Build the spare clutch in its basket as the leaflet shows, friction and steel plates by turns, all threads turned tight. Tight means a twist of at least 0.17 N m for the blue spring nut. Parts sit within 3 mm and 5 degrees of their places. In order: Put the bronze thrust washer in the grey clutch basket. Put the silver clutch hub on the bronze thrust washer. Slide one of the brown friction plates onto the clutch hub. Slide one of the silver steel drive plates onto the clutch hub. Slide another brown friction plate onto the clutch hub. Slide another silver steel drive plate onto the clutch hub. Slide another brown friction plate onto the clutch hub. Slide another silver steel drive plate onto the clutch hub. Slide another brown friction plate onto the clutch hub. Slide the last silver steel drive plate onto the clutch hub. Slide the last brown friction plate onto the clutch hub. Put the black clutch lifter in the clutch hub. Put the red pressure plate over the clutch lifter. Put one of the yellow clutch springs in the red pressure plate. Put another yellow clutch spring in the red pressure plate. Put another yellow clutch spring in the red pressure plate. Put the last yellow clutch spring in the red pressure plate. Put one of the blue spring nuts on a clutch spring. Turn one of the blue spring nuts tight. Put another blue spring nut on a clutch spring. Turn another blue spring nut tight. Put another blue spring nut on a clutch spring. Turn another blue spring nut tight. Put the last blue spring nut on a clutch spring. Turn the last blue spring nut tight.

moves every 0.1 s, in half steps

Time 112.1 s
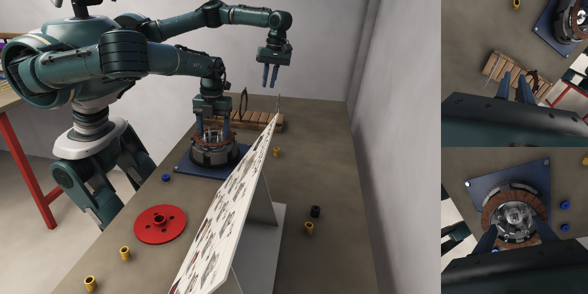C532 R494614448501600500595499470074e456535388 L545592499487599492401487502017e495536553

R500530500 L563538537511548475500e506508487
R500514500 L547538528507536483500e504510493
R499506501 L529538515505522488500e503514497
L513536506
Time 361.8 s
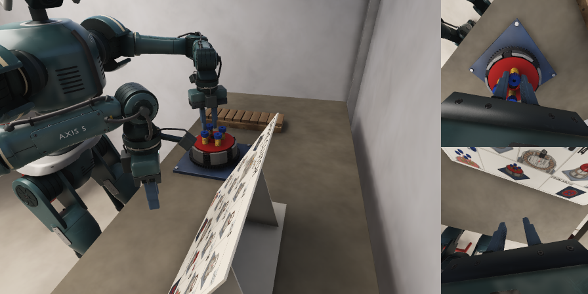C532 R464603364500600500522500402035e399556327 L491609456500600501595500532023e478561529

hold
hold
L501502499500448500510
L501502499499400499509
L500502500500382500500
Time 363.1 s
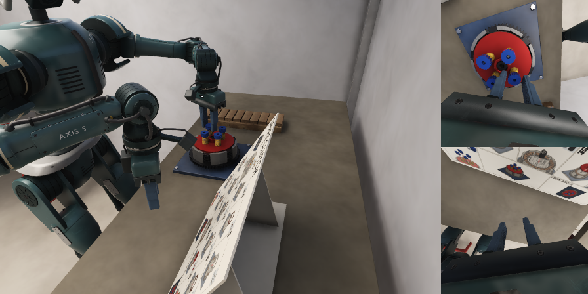C532 R464603364500600500522500402035e399556327 L491609456500600501421500562032e477565528

L500500500500380500500
L500502500500380500500
L500500500500380500500
L500500500500380500500e499506501
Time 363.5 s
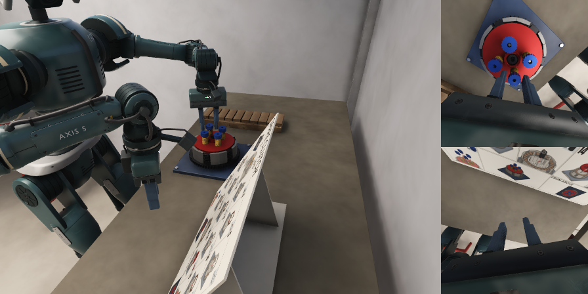C532 R464603364500600500522500402035e399556327 L491609456500600501402500478032e477568528

L500500500500380500500
L501500501500380500500
L500500500500380500500e500502500
L500500500500380500500e503488500
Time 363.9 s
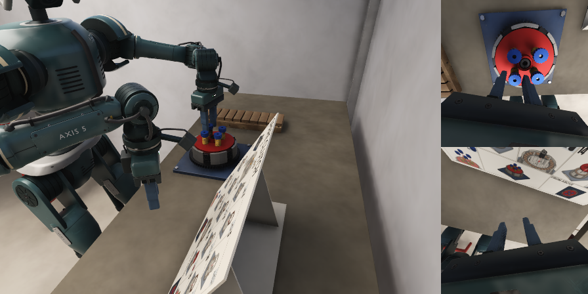C532 R464603364500600500522500402035e399556327 L491609456500600500456500410032e477569527

L500500500500380500500
L500500500500380500500
L500500500500380500500e499508499
L500500500501380499500e501496499
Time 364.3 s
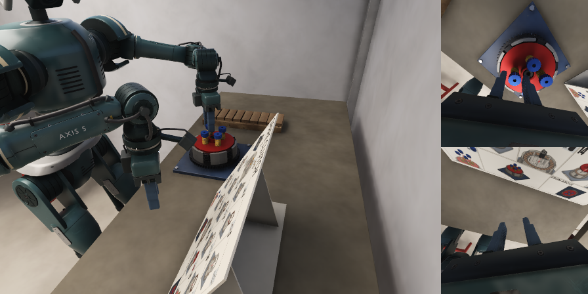C532 R464603364500600500522500402035e399556327 L491609456500600500542501409032e477569527

L500500500501380499500e503486503
L500500500499380499500
L500500500499388499500
L500500500500428500500
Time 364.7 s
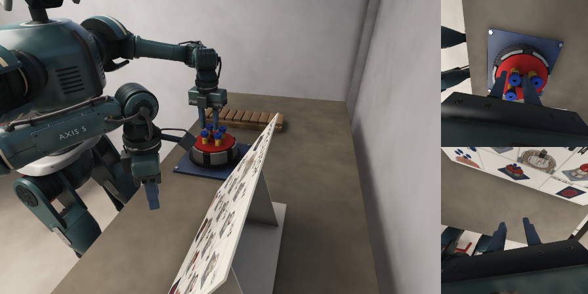C532 R464603364500600500522500402035e399556327 L491609456500600500596500474032e477569528

hold
L500500500500496500500
hold
L500500500500508500468
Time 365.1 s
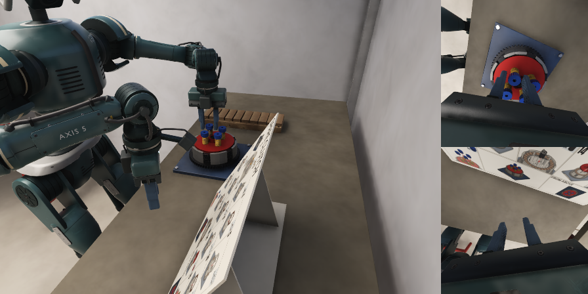C532 R464603364500600500522500402035e399556327 L491609456500600501599500486032e477569527

L500500500500550500500e502488504
L500500500500594500500
L500500500500616500500
L500500500500620500500
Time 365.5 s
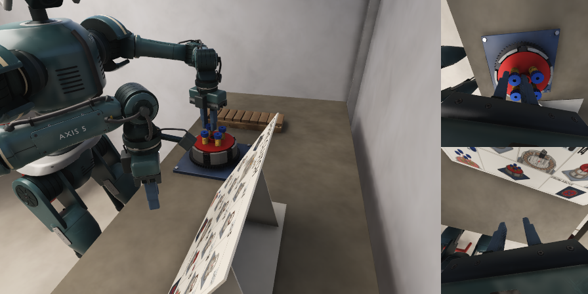C532 R464603364500600500522500402035e399556327 L491609456500600500575500434023e477567528

L500500500500620500500
L500500500501620501500
L500500500501620501500e503484503
L500500500500622500500
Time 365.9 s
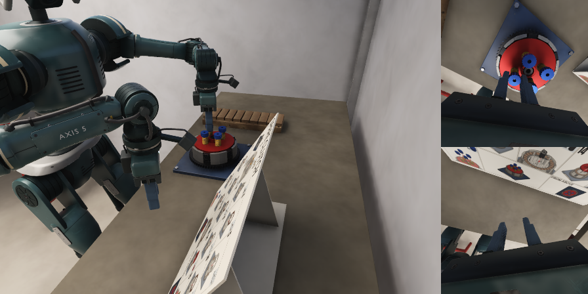C532 R464603364500600500522500402035e399556327 L491610456500600500496500400023e478565528

L499500501500622500500
L499500501501620501500
L499500501501620501500
L500500500500620500500e501488501
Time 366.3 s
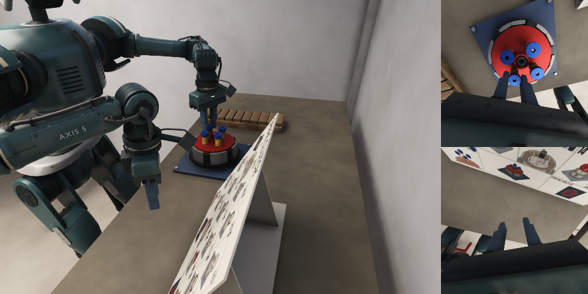C532 R464603364500600500522500402035e399556327 L491610455500600500419500441023e478564529

L500500500500620500500
L499500501500620500500
L499500501500620500500
L499500501500620500500
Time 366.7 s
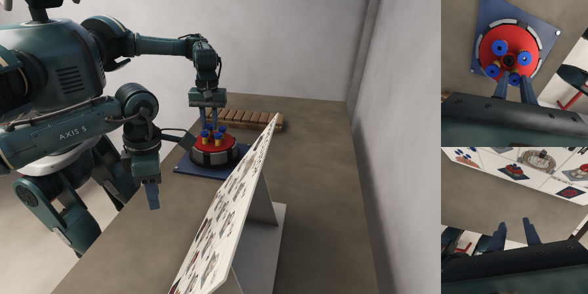C532 R464603364500600500522500402035e399556327 L491610455500600500403500526023e478562529

L500500500500620500500e501488501
L500500500500620500500
L501500501500620500500
L500500503500620500500
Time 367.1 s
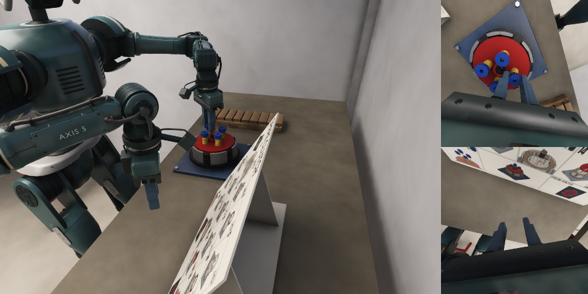C532 R464603364500600500522500402035e399556327 L491610455500600500459500591023e478560529

L501500501500620500500
L500500500500620500500e501490499
L500500500500620500500
L500500500500620500500
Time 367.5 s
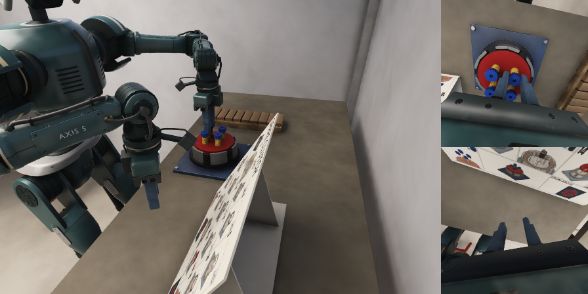C532 R464603364500600500522500402035e399556327 L491610456500600500545500589023e478559529

L500500500500622500500
L500500500500614500500
L500500500500570500500
L500500500500526500500
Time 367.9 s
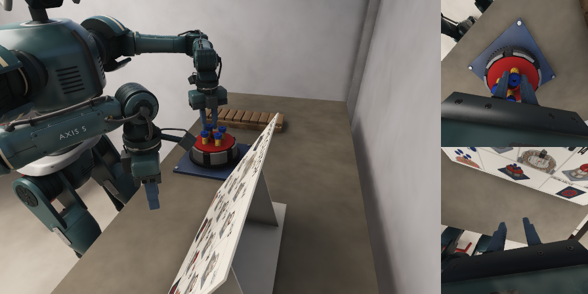C532 R464603364500600500522500402035e399556327 L491610456500600500594500535023e478559529

hold
hold
L500500500500450500510e500494503
L500500500500400500509
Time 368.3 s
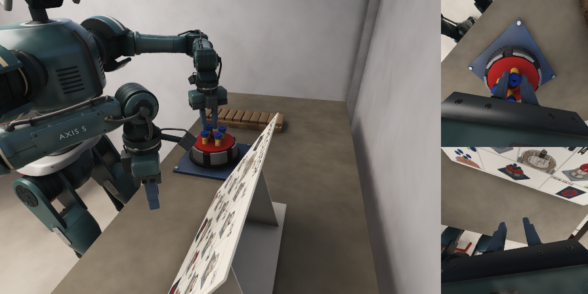C532 R464603364500600500522500402035e399556327 L491610456500600500589500545028e478558529

L500500500500380500500
L500500500500380500500
L500500500500380500500
L500500500501380499500e500500500
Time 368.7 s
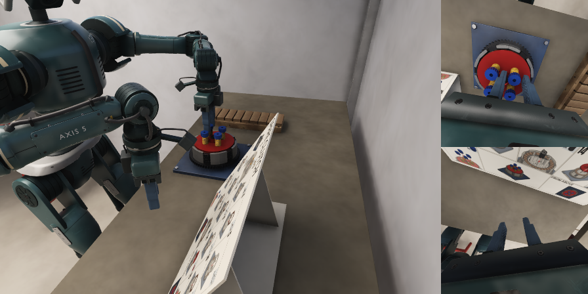C532 R464603364500600500522500402035e399556327 L491610456500600500521500598032e478560529

L500500500501380499500
L500500500500380500500
L500500500500380500500
L501500501500380500500
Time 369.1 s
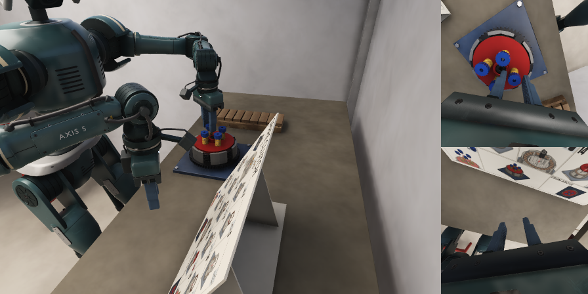C532 R464603364500600500522500402035e399556327 L491610456500600500437500578032e478561529

L500500500500380500500e500502500
L500500500500380500500
L500500500500380500500
L500500500500380500500
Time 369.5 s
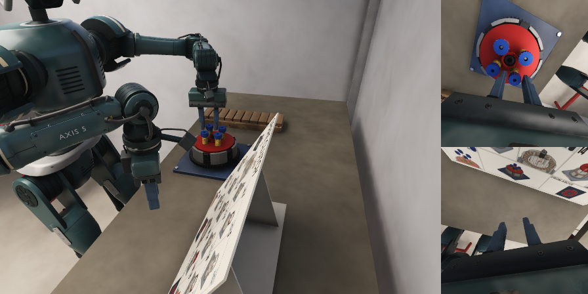C532 R464603364500600500522500402035e399556327 L491610456500600500400500500032e478562529

L500500500500380500500
L500500500500380500500e499506501
L500500500500380500500
L500500500500380500500
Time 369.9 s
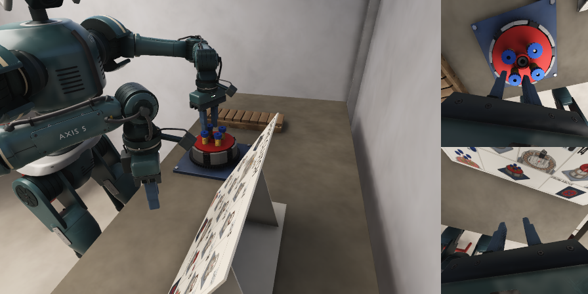C532 R464603364500600500522500402035e399556327 L491610456500600500437500422032e478564529

L499500499500380500500e500504497
L499500499500380500500
L500500500500380500500
L500500500500380500500
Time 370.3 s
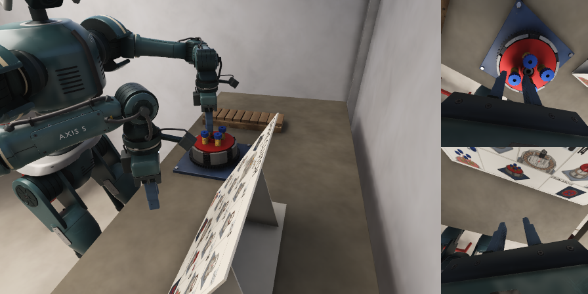C532 R464603364500600500522500402035e399556327 L491610456500600500521500402032e477566528

L500500500501380499500
L500500500501380499500e499506501
L500500500500380500500
L500500500499388499500
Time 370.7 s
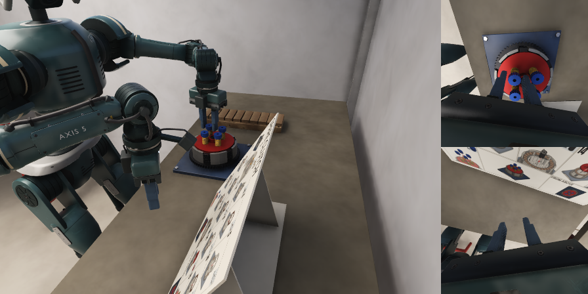C532 R464603364500600500522500402035e399556327 L491609456500600501589500455032e477568528

L500502500500430500500
L500500500500474500500
hold
hold
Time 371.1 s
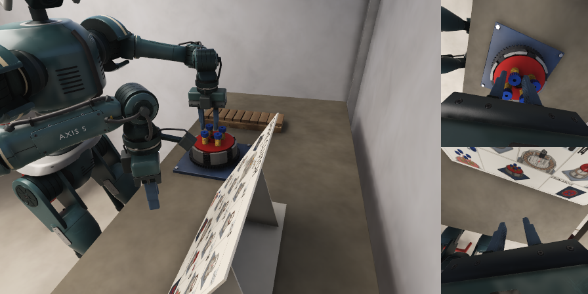C532 R464603364500600500522500402035e399556327 L491610456500600500599500485032e477569528

hold
hold
L500500500500550500468
L500500500500598500500
L500500500500618500500e503484503
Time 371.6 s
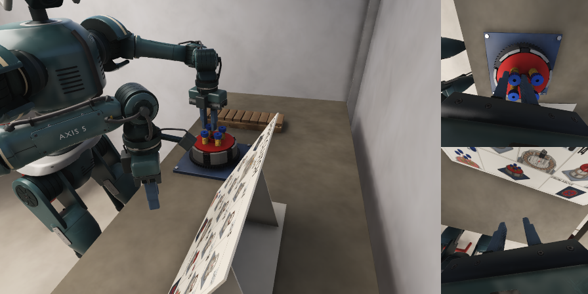C532 R464603364500600500522500402035e399556327 L491610456500600500582500443023e477568528

L500500500500620500500
L500500500500620500500
L500500500500620500500
L500500500500620500500
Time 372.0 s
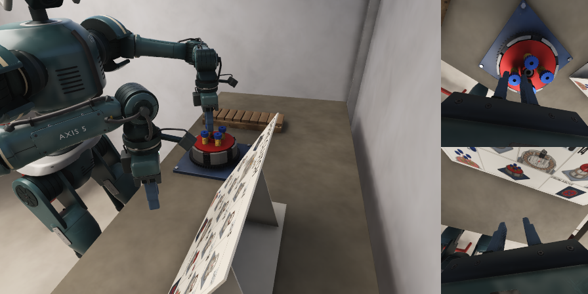C532 R464603364500600500522500402035e399556327 L491610456500600500507500400023e477566528

L500500500500620500500e502486504
L500500500500620500500
L500500500500622500500
L500500500500622500500
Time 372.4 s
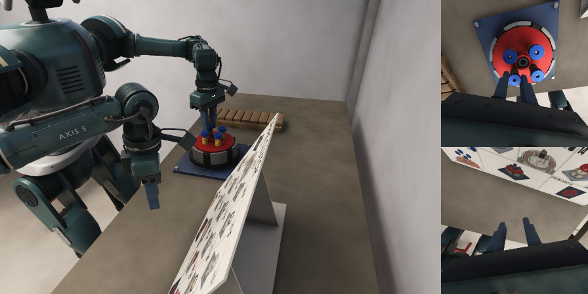C532 R464603364500600500522500402035e399556327 L491610456500600500426500433023e478564529

L500500500500620500500
L500500500500620500500e501488501
L500500500500620500500
L500500500500620500500
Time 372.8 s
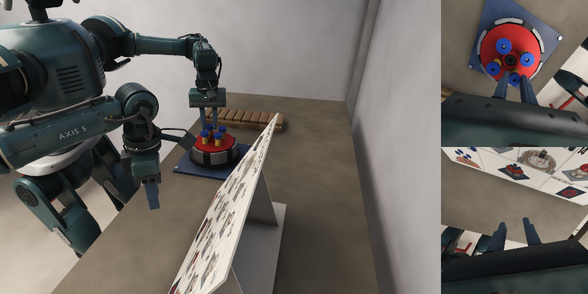C532 R464603364500600500522500402035e399556327 L491610456500600500401500515023e478562529

L500502500500620500500
L500500500500620500500
L500500500500620500500e501488501
L500500500500620500500
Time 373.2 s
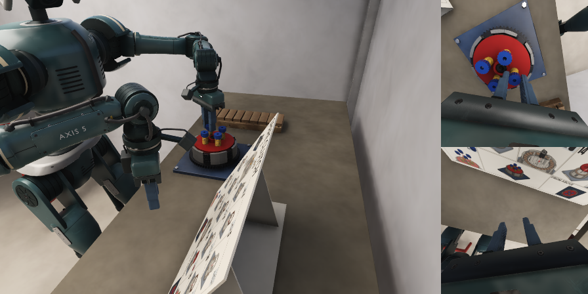C532 R464603364500600500522500402035e399556327 L491610456500600500449500586023e478560529

L500500500500620500500
L500502500500620500500
L500502500500620500500
L500500500500620500500e501490499
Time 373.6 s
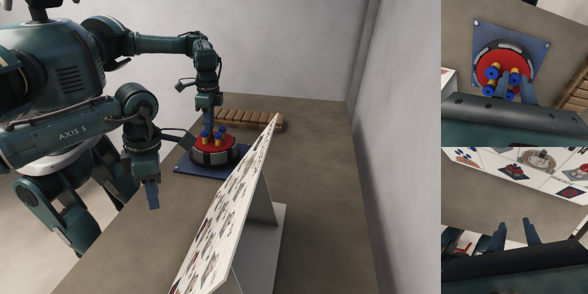C532 R464603364500600500522500402035e399556327 L491610456500600500535500594023e478560529

L500500500500622500500
L499500501500622500500
L499500501500612500500
L500500500500570500500
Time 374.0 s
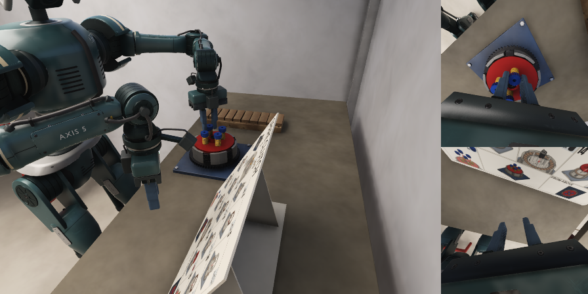C532 R464603364500600500522500402035e399556327 L491610455500600500593500537023e478558529

L500500500500526500500
hold
hold
L499500501500450500510
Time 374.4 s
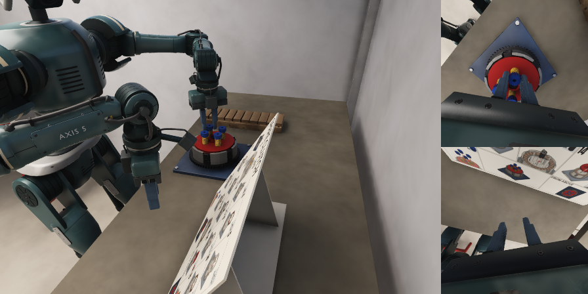C532 R464603364500600500522500402035e399556327 L491610456500600500593500536024e478558529

L499500501500400500509e500498500
L500500500500382500500
L503500500500380500500
L500502500500380500500
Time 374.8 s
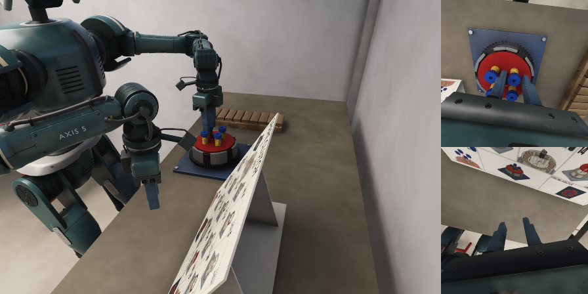C532 R464603364500600500522500402035e399556327 L491610456500600500532500595032e478559529

L500500500501380499500
L500500500501380499500e501500496
L500500500500380500500
L500500500500380500500
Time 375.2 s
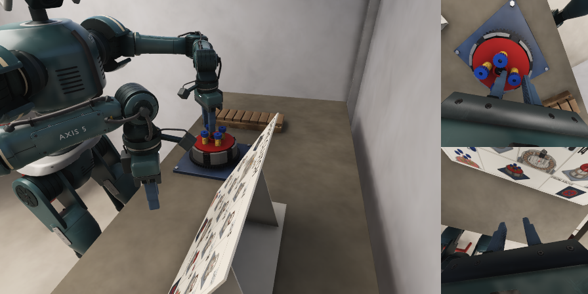C532 R464603364500600500522500402035e399556327 L491610456500600500446500584032e478560529

L500500500500380500500
L500500500500380500500
L500500500500380500500e500502500
L500500500500380500500
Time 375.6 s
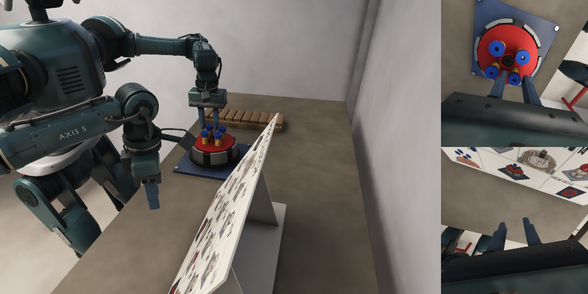C532 R464603364500600500522500402035e399556327 L491610456500600500401500511032e478562529

L500500500500380500500
L500500500500380500500
L500500500500380500500
L500500500500380500500e500502497
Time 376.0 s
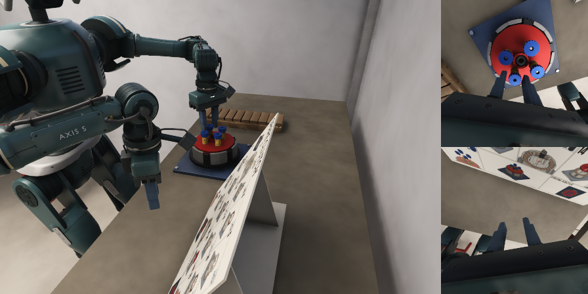C532 R464603364500600500522500402035e399556327 L491610456500600500429500430032e478564529

L500500500500380500500
L500500500501380499500
L500502500500380500500
L500500500500380500500
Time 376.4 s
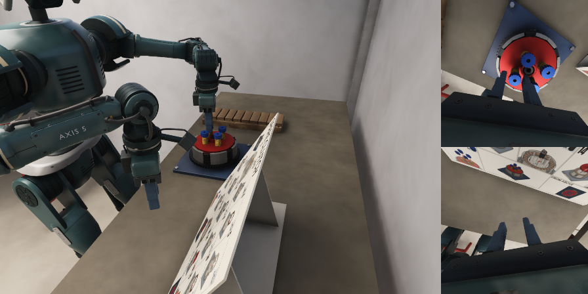C532 R464603364500600500522500402035e399556327 L491610456500600500510500401032e477565528

L500500500500380500500e499506501
L499500499500380500500
L500498500501380499500
L500500500501380499500
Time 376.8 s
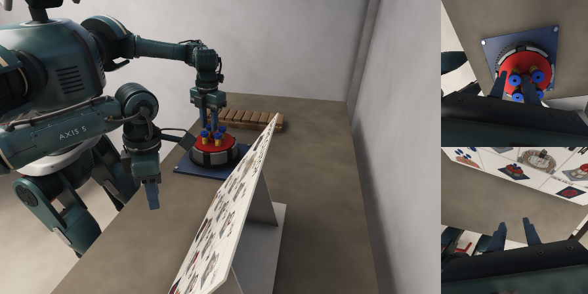C532 R464603364500600500522500402035e399556327 L491610456500600501584500445032e477567528

L500500500499388499500
L500500500499428499500e499502501
hold
L500500500500496500500
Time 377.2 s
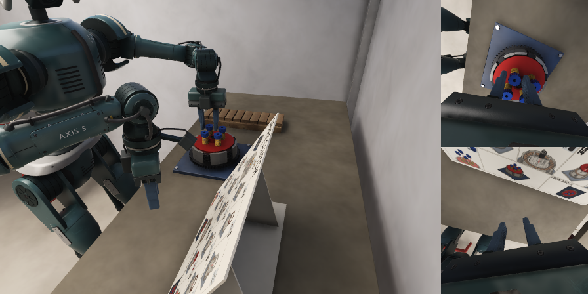C532 R464603364500600500522500402035e399556327 L491610456500600500599500485032e477568528

hold
L500500500500508500468
L500500500500550500500
L500500500500594500500
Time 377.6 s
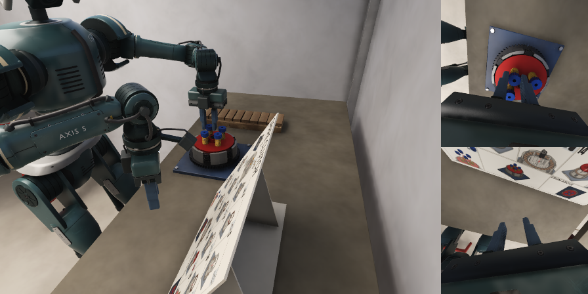C532 R464603364500600500522500402035e399556327 L491610456500600500592500462023e477568528

L500500500500616500500
L500500500501620501500
L500500500501620501500e503486503
L500500500500620500500
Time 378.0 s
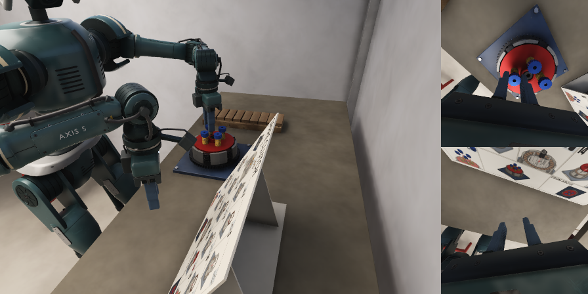C532 R464603364500600500522500402035e399556327 L491610456500600500529500404023e477566528

L500500500500620500500
L499500501501622501500
L499500501501622501500e501490501
L499500501501620501500
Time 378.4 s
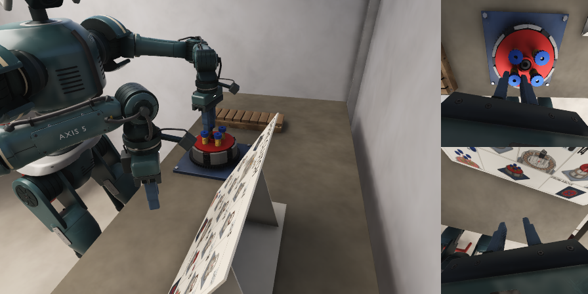C532 R464603364500600500522500402035e399556327 L491610455500600500443500418023e478564529

L499500501501620501500
L499500501501620501500e501490501
L500500503500620500500
L500500503500620500500
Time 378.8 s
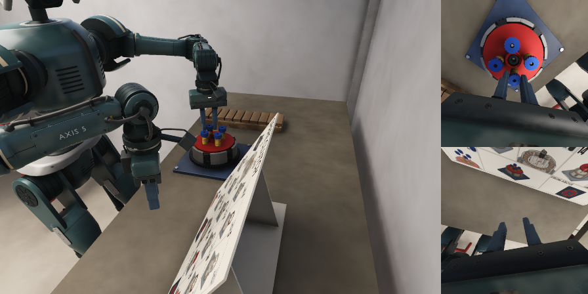C532 R464603364500600500522500402035e399556327 L491610455500600500400500493023e478562529

L500500503500620500500
L500500503500620500500e501488501
L500500503501620501500
L501500501501620501500
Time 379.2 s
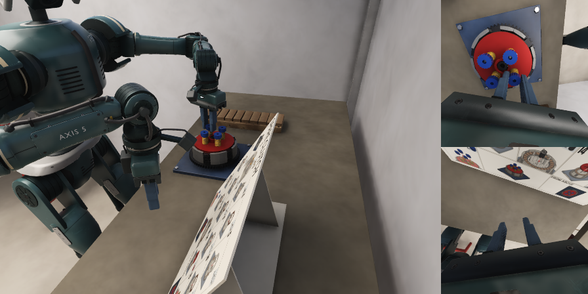C532 R464603364500600500522500402035e399556327 L490610455500600500432500573023e478561529

L501500501500620500500
L501500501500620500500e500492503
L501500501500620500500
L501500501500620500500
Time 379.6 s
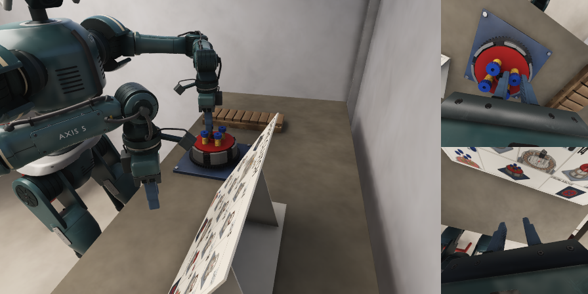C532 R464603364500600500522500402035e399556327 L490610456500600500514500599023e478560529

L501500501500620500500
L501500501500620500500e501490499
L501500501500620500500
L501500501500612500500
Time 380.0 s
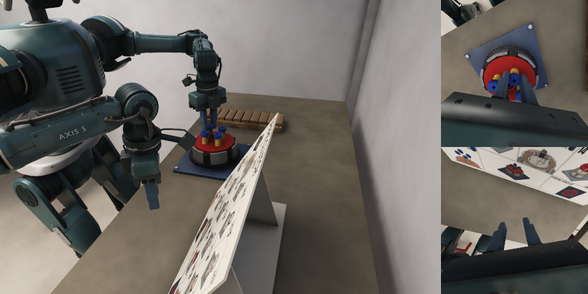C532 R464603364500600500522500402035e399556327 L491610456500600500585500552023e478558529

L500500500500572500500
hold
hold
hold
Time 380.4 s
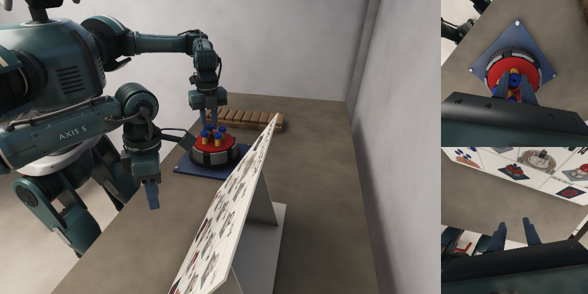C532 R464603364500600500522500402035e399556327 L491610456500600500594500533023e478558529

L500500500500450500510
L500500500500402500509e500500500
L500500500500382500500
L501500499501380499500
